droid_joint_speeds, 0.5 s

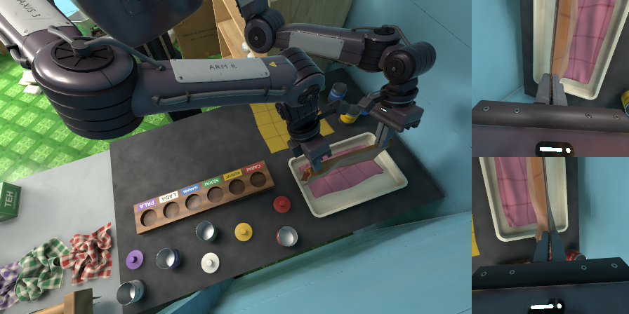R joints 84 2 -108 73 -58 -25 90, 580 63 165, 46 6 -88, 83 -38 41, 3. L joints 30 -3 19 73 -33 -81 -99, 660 239 165, 37 -18 -91, -83 38 -41, 3. Torso joints 815. Base. Camera 621 -205 693, -36 23 -91, 68 73 -8

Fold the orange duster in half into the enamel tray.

[-0.07, -0.18, -0.08, -0.45, 0.18, 0.04, -0.26, 1.00, 0.30, 0.08, 0.08, -0.56, 0.14, 0.30, -0.22, 1.00, 0.001, 0.000, 0.000, 0.000]
